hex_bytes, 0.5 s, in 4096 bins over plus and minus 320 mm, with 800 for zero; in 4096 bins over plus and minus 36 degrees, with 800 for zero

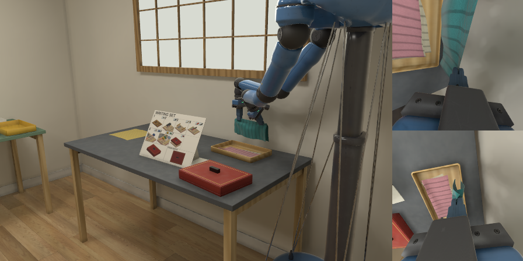R 271 452 2092, 0 100 0, 73 0 69, 2. L 385 454 1961, 44 80 42, 58 -60 55, 2. Base. Camera 654, 0 25 97, 100 2 0

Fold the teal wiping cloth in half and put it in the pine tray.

802800940800800800FD07FF73C8FE800800800FFF800800800
